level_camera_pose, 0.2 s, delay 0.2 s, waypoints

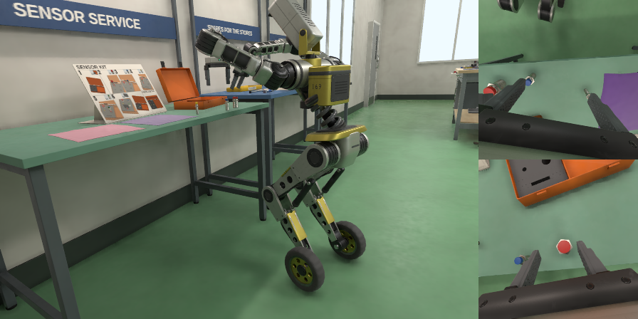R -24 72 1711, -42 88 23, 47 0 88, 64. L -106 41 1545, 0 100 0, -77 0 -64, 110. Base. Camera 1011, -1 28 96, 100 5 0
R494518678458588523547500588064 L473510636500600500423500436110 B500500500

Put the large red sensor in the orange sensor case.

R492532682458588522547500588043
